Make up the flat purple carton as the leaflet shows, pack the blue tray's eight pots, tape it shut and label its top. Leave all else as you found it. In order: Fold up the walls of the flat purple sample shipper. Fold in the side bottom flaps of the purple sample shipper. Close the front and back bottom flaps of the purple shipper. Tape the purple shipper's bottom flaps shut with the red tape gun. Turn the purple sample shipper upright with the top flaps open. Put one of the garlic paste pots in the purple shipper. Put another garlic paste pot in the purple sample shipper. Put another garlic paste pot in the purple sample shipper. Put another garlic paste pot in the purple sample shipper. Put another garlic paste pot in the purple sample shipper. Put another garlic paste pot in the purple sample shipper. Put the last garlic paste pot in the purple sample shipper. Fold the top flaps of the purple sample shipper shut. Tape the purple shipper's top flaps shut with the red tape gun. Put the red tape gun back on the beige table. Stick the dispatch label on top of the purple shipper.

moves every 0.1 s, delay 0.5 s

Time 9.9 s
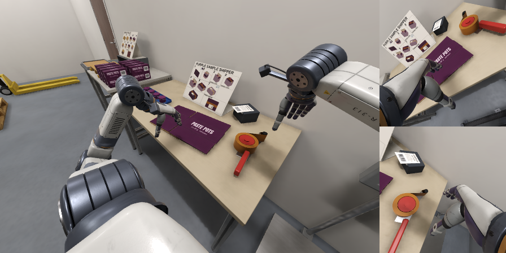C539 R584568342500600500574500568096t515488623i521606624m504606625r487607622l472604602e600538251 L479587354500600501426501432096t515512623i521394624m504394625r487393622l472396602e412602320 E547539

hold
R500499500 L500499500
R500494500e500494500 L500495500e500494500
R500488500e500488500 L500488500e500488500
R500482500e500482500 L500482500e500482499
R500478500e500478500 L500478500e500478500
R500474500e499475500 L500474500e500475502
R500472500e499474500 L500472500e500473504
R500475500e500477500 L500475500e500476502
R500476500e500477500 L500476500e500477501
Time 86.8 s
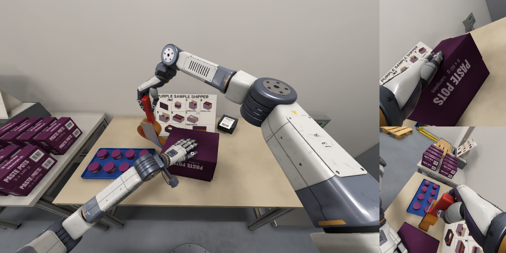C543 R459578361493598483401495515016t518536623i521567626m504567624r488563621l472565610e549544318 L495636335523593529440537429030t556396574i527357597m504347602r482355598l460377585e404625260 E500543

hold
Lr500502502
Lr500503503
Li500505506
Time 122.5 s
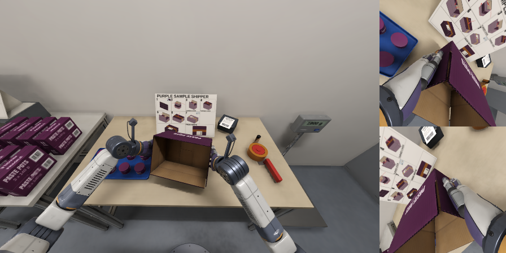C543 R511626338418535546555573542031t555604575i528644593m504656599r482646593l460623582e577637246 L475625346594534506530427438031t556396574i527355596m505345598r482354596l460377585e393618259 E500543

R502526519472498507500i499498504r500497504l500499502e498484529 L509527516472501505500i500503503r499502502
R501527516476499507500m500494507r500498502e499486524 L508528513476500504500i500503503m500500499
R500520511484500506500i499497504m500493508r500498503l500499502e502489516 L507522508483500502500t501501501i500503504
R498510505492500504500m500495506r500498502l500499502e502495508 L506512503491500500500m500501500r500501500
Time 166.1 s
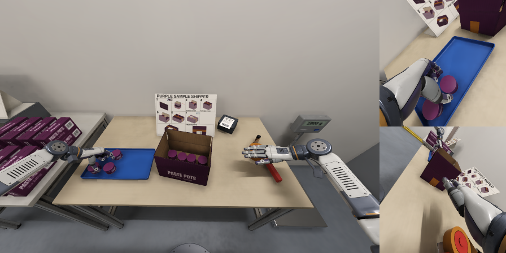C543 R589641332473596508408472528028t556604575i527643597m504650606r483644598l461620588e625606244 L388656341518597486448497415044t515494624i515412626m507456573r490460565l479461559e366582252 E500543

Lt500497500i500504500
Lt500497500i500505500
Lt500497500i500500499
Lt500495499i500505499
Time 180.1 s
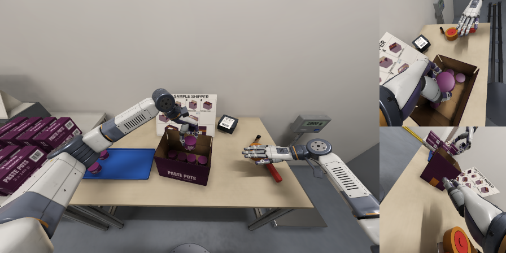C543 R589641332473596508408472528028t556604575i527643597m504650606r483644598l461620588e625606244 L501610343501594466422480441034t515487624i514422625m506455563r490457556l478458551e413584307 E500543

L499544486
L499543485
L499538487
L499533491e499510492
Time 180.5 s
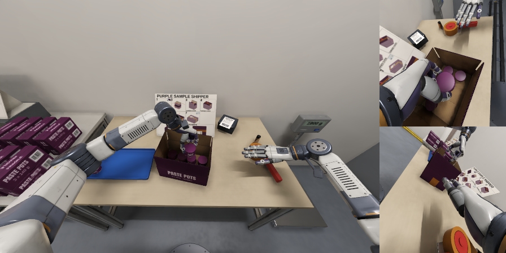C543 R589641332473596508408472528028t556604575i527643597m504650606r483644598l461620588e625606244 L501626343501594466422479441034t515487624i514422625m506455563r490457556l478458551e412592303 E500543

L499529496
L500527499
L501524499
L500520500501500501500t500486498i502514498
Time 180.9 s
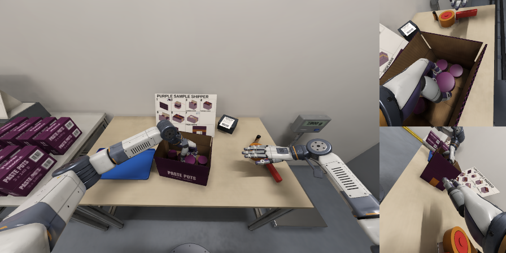C543 R589641332473596508408472528028t556604575i527643597m504650606r483644598l461620588e625606244 L501644338501594466422480441034t515487624i514422625m506455563r490457556l478458551e411600297 E500543

L499512500t500495500i501505500
L500504500t500501500i500499500
Lt500503500i499497500
Lt500505500i499495500
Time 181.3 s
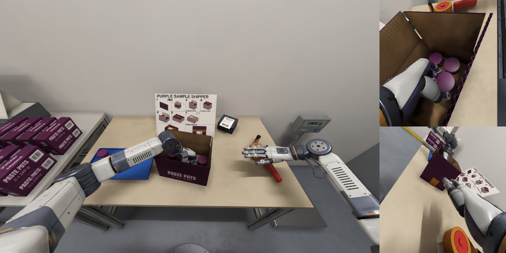C543 R589641332473596508408472528028t556604575i527643597m504650606r483644598l461620588e625606244 L501657336501594466422480441034t515487624i514422625m506455563r490457556l478458551e411605294 E500543

Lt500505500i500493500m500501505r500502503l501502502
Li501496500m500501506r500503504l501503503
Lt501500500m500500506r500502507l500501504
L500497500t501500500i501499500m500500506l500501503
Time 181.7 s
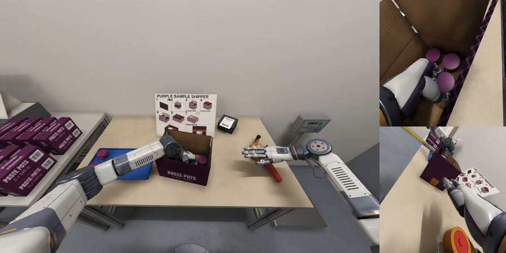C543 R589641332473596508408472528028t556604575i527643597m504650606r483644598l461620588e625606244 L501662336501594466422479441036t515488625i515421625m506455563r490457556l478458551e412606293 E500543

L500482500i500499500m500500505r500501503
L500465502t500502500i500497500r500500502l500500502
L500451507i500498500m500500502r500500502l501500502
L500445513499500500500t500505500i500495500
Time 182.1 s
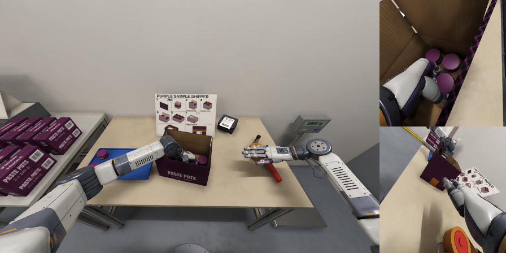C543 R589641332473596508408472528028t556604575i527643597m504650606r483644598l461620588e625606244 L501662336501594466422479441044t514494625i514414625m506456567r490459559l479460553e412607293 E500543

L501437518r500500502l501500502
L501432519t500503500r500500501
L493430514500499500500e497466518
L480433508500497500500l500500501e486466510
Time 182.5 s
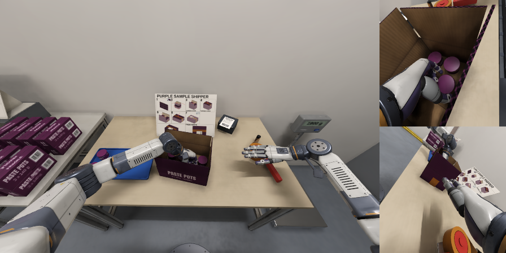C543 R589641332473596508408472528028t556604575i527643597m504650606r483644598l461620588e625606244 L501655336501594467422480441045t515494625i515413625m506456573r490460564l478461556e411604294 E500543

L455454507500493500500
L434479509500490500500
L421495511500488501500
L421499510500488501500
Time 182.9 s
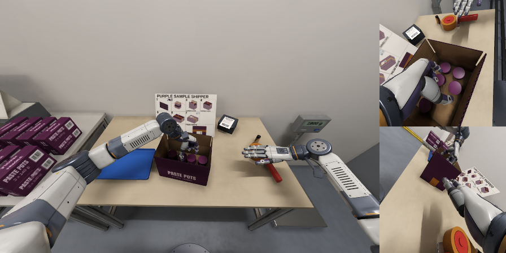C543 R589641332473596508408472528028t556604575i527643597m504650606r483644598l461620588e625606244 L501631342501594466422479441051t515498625i515408625m506456574r490460566l479461559e412594301 E500543

L421503508500488501500
L424508505500489501500
L425514503500491501500e464490461
L428520500500493500500
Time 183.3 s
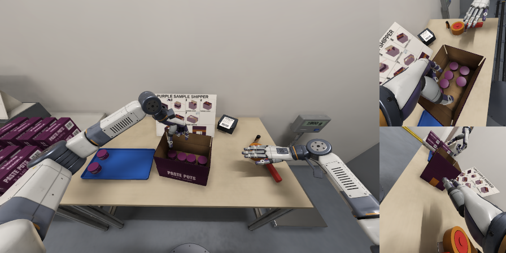C543 R589642332473596508408472528028t556604575i527643597m504650606r483644598l461620588e624606244 L485612346504594467428480434052t515499625i515408625m506456574r490460566l479461559e400585300 E500543

L430525497500493500500
L433529495500494501500
L433531494500494501500
L434531493501494501500
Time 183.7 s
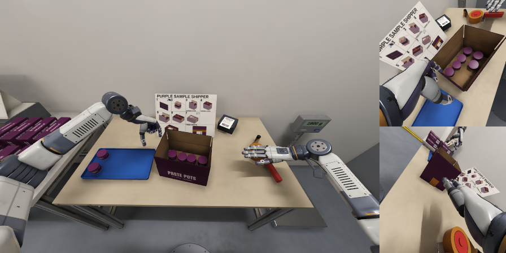C543 R589642332473596508408472528028t556604575i527643597m504650606r483644598l461620588e625606244 L454613349508595468440479423052t515499625i515408625m506456574r490460566l479461560e383582285 E500543

L434531493501493501500
L434531493501493501500
L434531493500494500500
L434531493500494501500
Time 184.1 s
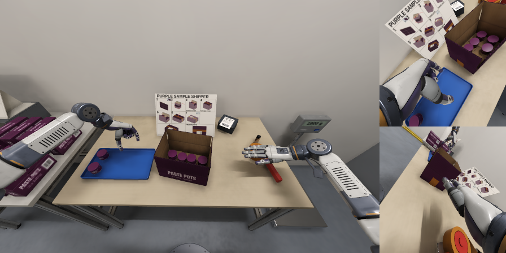C543 R589641332473596508408472528028t556604575i527643597m504650606r483644598l461620588e625606244 L425622348511594469448479417052t515499625i515408625m506456574r490460566l479461560e372579270 E500543

L438529494500494501500e500503496
L446526494500495501500e502505500
L458521496501496501500e502504504
L469515497e503506504
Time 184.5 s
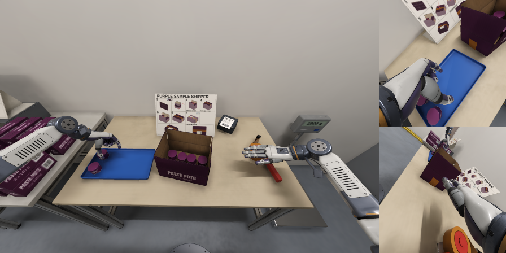C543 R589641332473596508408472528028t556604575i527643597m504650606r483644598l461620588e625606244 L398635346513595471456479413052t515499625i515408625m506456574r490460566l479461560e367577259 E500543

L483508499500499500500e503503503
L494503499500499500500e501502502
L499500500
hold
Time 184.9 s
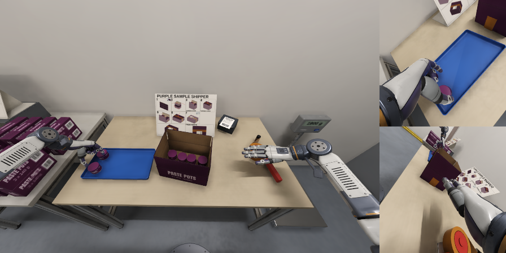C543 R589641332473596508408472528028t556604575i527643597m504650606r483644598l461620588e625606244 L373647343515595472463479410052t515499625i515408625m506456574r490460566l479461560e367579257 E500543

hold
L502509499500502500500t500498500i500503500
L504518499500504500500t500493501i500508501m500500498r500500498l500500499
L504524499500504500500t500498500i500503500m500501500r500500499l501500500
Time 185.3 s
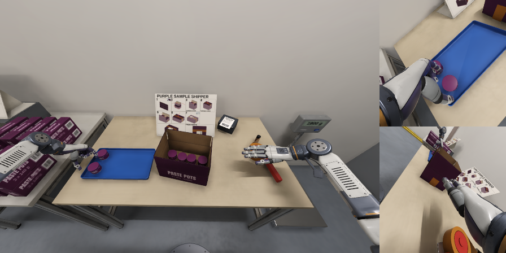C543 R589641332473596508408472528028t556604575i527643597m504650606r483644598l461620588e625606244 L365651342516595473465480409052t515499625i515408625m506456574r490460566l479461560e368580258 E500543

L503523500500503500500t500492500i500507500m500500499r500500498l500500499
L501520500t500500499i500501500m500500501r500500501l500500501
L501516500t500498500i500503500
L500510499t500497500i500504500
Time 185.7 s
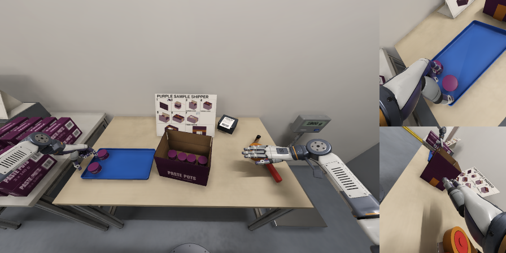C543 R589642332473596508408472528028t556604575i527643597m504650606r483644598l461620588e625606244 L365652342516595473465480409051t515498625i515409625m506456574r490460566l479461560e368581258 E500543

Li500503500
Li500504500
Lt500497500i500499500
hold
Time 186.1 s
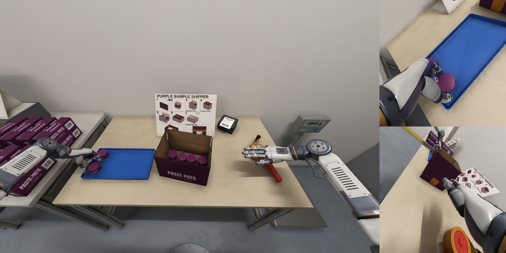C543 R589642332473596508408472528028t556604575i527643597m504650606r483644598l461620588e625606244 L366661342515595472461480410040t515491625i515416626m506456573r490460565l479461559e371586261 E500543

Lt500497500
Lt500496499i500507499l500500499
L500500501t500489499i501514499m500500497r500500497l501500497
Lt501484498i502518498
L500498500t501484498m500500497r500500497l501499497
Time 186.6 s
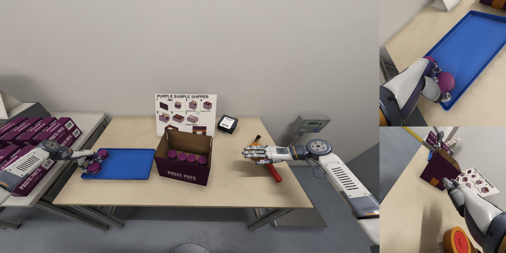C543 R589642332473596508408472528028t556604575i527643597m504650606r483644598l461620588e625606244 L366664342514595472461480410036t515488625i515418626m506456574r490460566l479461560e371587262 E500543

L503487500t501481497i501518497m500500497r500500497l501500497
L506473501i501518497m500500497r500500497l500500498
L513462502500501500500m500500497r500500497l500500498
L521457503500502500500m500500497r500500497l500500498
L536458506500505500500
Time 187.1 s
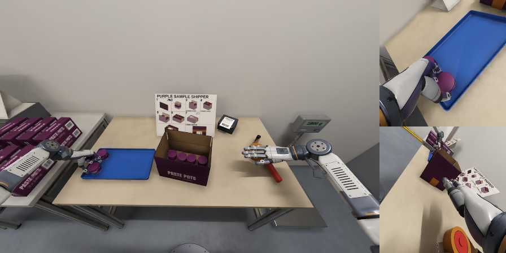C543 R589642332473596508408472528028t556604575i527643597m504650606r483644598l461620588e625606244 L366664342515595472461480410033t515487624i515421626m506456572r490460564l479461557e371587262 E500543

L550462508500509500500m500500497r500499498l500499498e496487502
L563464509499511500500
L567463509499511500500
L569463510500511499500m500499498r499499499l500499499
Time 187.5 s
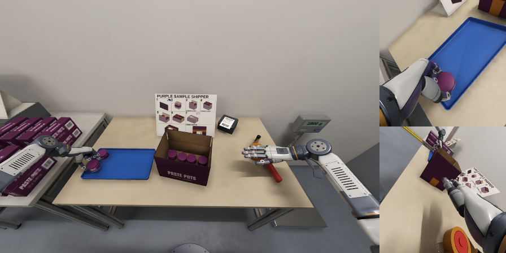C543 R589642332473596508408472528028t556604575i527643597m504650606r483644598l461620588e625606244 L369655342514595472460480410032t515486624i515421626m506456568r490460560l479461555e369583259 E500543

L569463510500512499500
L569463510500512499500
L570463510499512499500r500499499l500499499e519502536
L570466508499512500500
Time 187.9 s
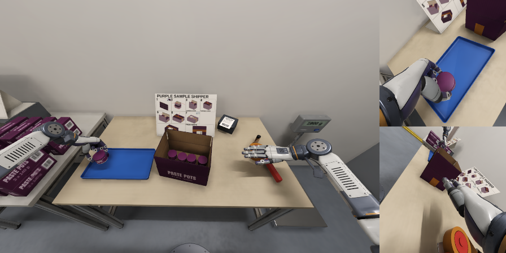C543 R589641332473596508408472528028t556604575i527643597m504650606r483644598l461620588e625606244 L387639345510595471451479415032t515486624i515421626m506456565r490459558l479460552e367577259 E500543

L572469506500512500500
L573477502500511499500
L573483499500510499500
L574491495500510500500
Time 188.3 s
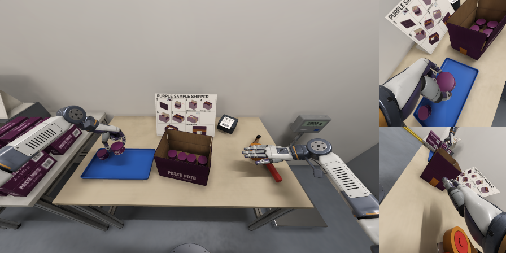C543 R589641332473596508408472528028t556604575i527643597m504650606r483644598l461620588e625606245 L415623349506595470438480424033t515486624i515421626m506455563r490459557l478459551e371579269 E500543

L572496493500509500500e535504532
L567500491500508499500e535502529
L561502491500507499500
L550502492500506499500
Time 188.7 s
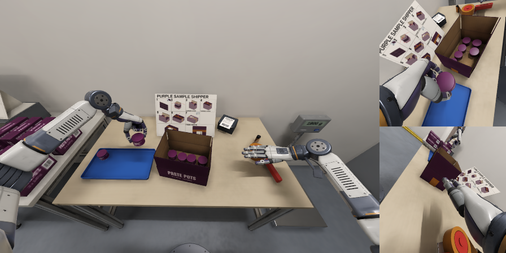C543 R589642332473596508408472528028t556604575i527643597m504650606r483644598l461620588e625606244 L443612351501595469427479435033t515486624i515421626m506455563r490458556l478458551e381580284 E500543

L538501495500504500500
L521500497500502500500
hold
hold
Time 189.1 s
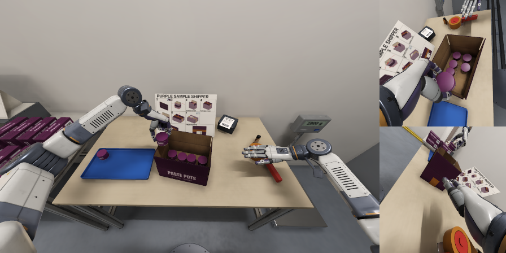C543 R589641332473596508408472528028t556604575i527643597m504650606r483644598l461620588e625606244 L472609348497595469419479445033t515486624i515421626m506455563r490458556l478458551e396581298 E500543

hold
hold
L500516500
L500532500
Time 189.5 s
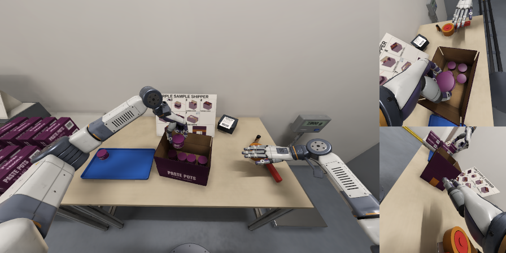C543 R589641332473596508408472528028t556604575i527643597m504650606r483644598l461620588e625606244 L488610346495595469416479451033t515486624i515421626m506455563r490458556l478458551e406583304 E500543

L499546499
L498549498
L497550493
L496547489
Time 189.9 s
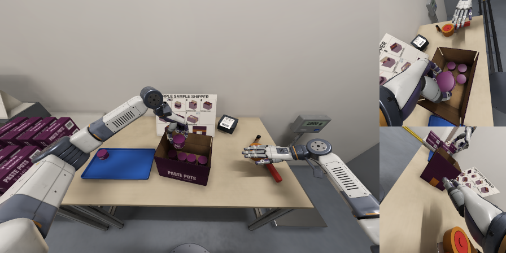C543 R589641332473596508408472528028t556604575i527643597m504650606r483644598l461620588e625606244 L489610346495595469416479450033t515486624i515421626m506455563r490458556l478458551e406583304 E500543

L495544486
L495542485
L495537488
L497533492e497509491
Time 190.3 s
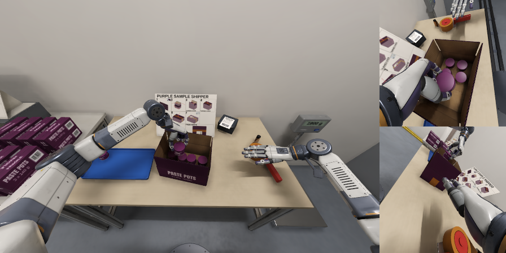C543 R589641332473596508408472528028t556604575i527643597m504650606r483644598l461620588e625606244 L488626345495595469416479451033t515486624i515421626m506455563r490458556l478458551e406590300 E500543

L498529496
L500527498
L500524499
L500520500t500486498i502514498r500499500
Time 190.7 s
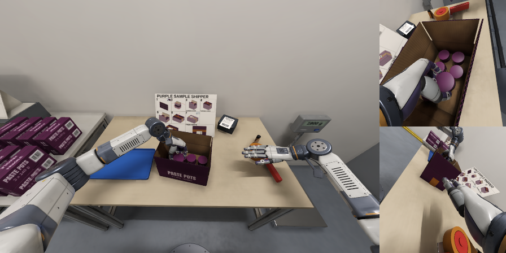C543 R589641332473596508408472528028t556604575i527643597m504650606r483644598l461620588e625606244 L487644340495595469415479451033t515486624i515421626m506455563r490458556l478458551e404598294 E500543

L500512500t500495500i501505500
Lt500501500i500499500r500501500
Lt500503500i499497500r500501500
Lt500505500i499495500
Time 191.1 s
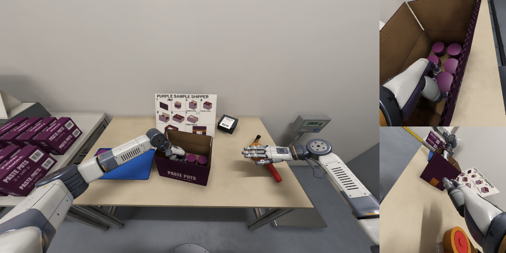C543 R589641332473596508408472528028t556604575i527643597m504650606r483644598l461620588e625606244 L486657338495595469415479451033t515486624i515421626m506455563r490458556l478458551e403602291 E500543

Lt500506500i500494500m500501505r500501504l500502504
Lt500504500i500497500m500502507l500501503
Lt500501500m500501508r500501507l501502505
L500497500t500501500i500499500m500500506l501501502
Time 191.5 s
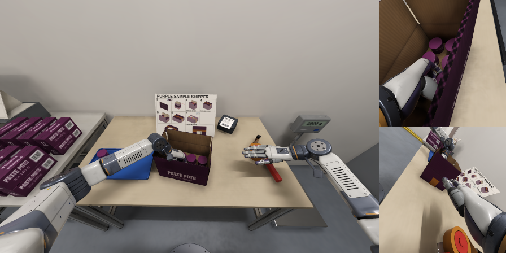C543 R589641332473596508408472528028t556604575i527643597m504650606r483644598l461620588e625606245 L486663338495595469415480451035t515487624i515419626m506455563r490458556l478458550e405604290 E500543

L500484500m500499504r500500504l500500502
L500467501t500502500i500498500r500500502l500500502
L502454506m500500501r500500502
L504448511t500505500i500495500m500500501l500500502
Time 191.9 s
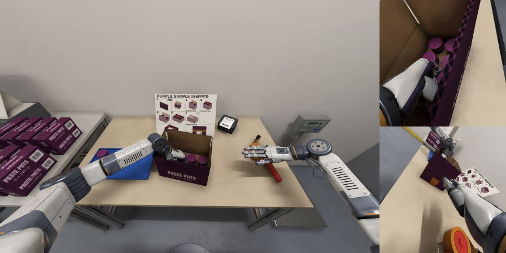C543 R589641332473596508408472528028t556604575i527643597m504650606r483644598l461620588e625606244 L486663338495595469415480451043t515493624i515414626m506457567r490459559l478459553e404604290 E500543

L507442516l500500502
L507437519
L503432515
L493433509500500501500e497466516
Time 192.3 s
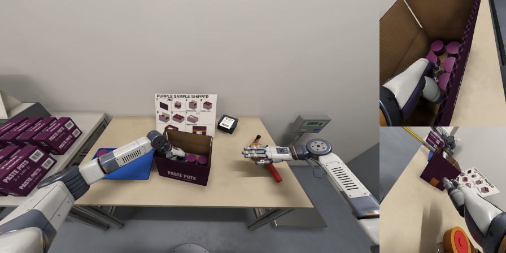C543 R589641332473596508408472528028t556604575i527643597m504650606r483644598l461620588e625606244 L486656338495595469416480450044t515494624i515413626m506456573r490460564l478460556e403602291 E500543

L470449508504496504500l501501501e480470502
L446470510507493507500
L432488511508491508500
L428497511509491509500
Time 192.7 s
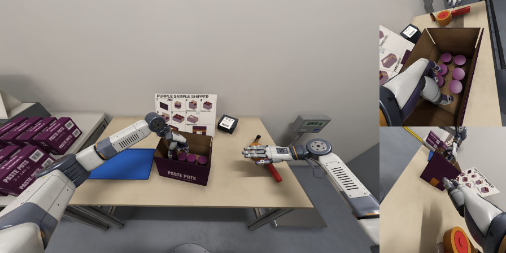C543 R589641332473596508408472528028t556604575i527643597m504650606r483644598l461620588e625606244 L488633344495595469416480450051t515498624i514408626m506456574r490460566l478460559e405594298 E500543

L429506511508491508500
L431512511507492507500
L434518510505494506500
L435523510504496505500
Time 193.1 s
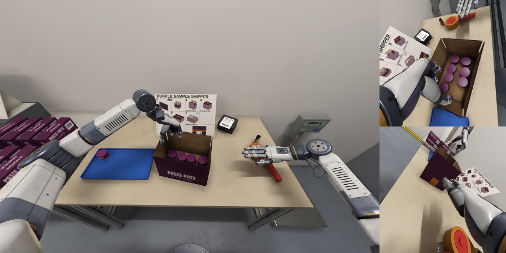C543 R589641332473596508408472528028t556604575i527643597m504650606r483644598l461620588e624606244 L477612348492596474419478445052t515499624i514408626m506456574r490460566l479461560e398582299 E500543

L436527509504497504500e479496472
L438529508504497503500
L439530508504496503500
L439530508504496504500
